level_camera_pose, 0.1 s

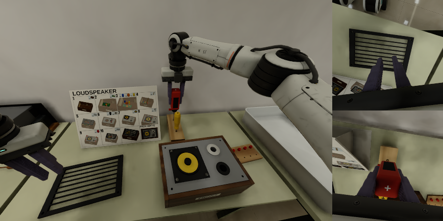R 45 322 467, 0 100 0, 99 0 11, 42. L -349 358 141, 0 100 0, -86 0 -50, 24. Base. Camera 1308, 0 64 77, 100 0 0
R511581367500600500599500511042 L413589285500600500414500450024 B500500500

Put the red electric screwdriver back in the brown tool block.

R511580367500600501599500511032
